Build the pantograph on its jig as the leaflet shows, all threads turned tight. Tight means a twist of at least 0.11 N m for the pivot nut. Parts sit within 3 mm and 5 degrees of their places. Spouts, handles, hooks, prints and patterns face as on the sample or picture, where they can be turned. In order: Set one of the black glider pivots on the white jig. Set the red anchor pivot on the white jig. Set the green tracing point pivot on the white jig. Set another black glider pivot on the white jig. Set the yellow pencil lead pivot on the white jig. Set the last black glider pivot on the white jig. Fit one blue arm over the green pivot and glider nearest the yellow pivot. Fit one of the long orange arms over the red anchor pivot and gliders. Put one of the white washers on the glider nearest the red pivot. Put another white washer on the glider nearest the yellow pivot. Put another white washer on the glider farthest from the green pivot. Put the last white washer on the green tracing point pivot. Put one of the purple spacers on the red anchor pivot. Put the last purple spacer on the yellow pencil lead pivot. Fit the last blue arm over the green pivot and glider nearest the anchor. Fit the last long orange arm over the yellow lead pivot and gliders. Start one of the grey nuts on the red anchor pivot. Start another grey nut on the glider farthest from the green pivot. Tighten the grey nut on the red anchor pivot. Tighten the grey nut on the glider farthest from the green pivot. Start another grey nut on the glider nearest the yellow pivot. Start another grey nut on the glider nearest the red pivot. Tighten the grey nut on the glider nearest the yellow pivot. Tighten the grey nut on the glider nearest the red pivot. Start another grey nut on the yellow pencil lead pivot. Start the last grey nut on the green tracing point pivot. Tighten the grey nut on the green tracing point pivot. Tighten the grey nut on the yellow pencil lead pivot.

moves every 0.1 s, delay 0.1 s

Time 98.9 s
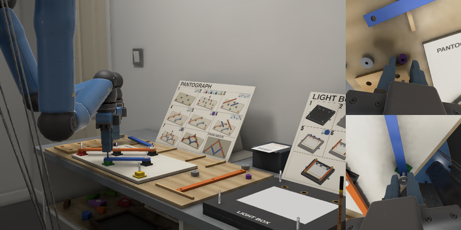C510 R442593597500600500491500400016e422555522 L438600678500600500518500402029e375551629

R500504500
R500504500
R500505500
R500505500
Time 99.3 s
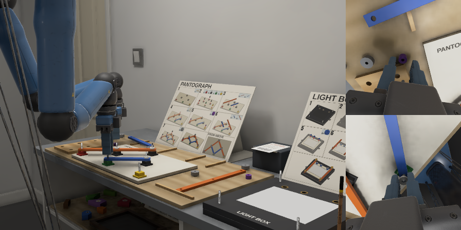C510 R442595597500600500491500400016e422555522 L438600678500600500518500402029e375551629

R500505500
R500505499
R500504499
R500504500
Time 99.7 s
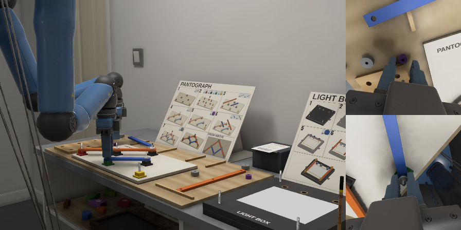C510 R442598597500600500491500400016e421555521 L438600678500600500518500402029e375551629

R500504500
hold
hold
R499500500500500500512 L501504500
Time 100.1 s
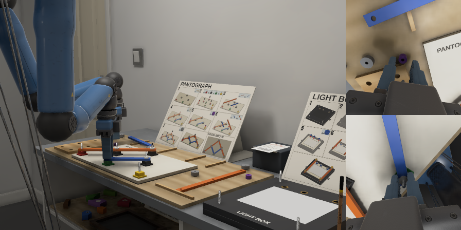C510 R442599597500600500491500400016e421555521 L438600678500600500518500402029e375551629

L501508501
L501512500
L500514500
L499512500
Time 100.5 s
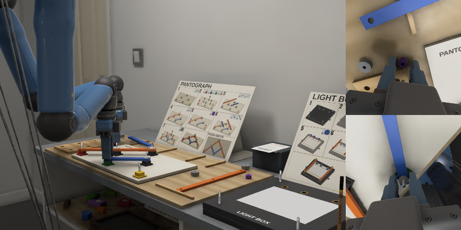C510 R442599597500600500491500400028e421555521 L439604678500600500518500402029e375551629

L500507500
L500504500
L500502500
hold
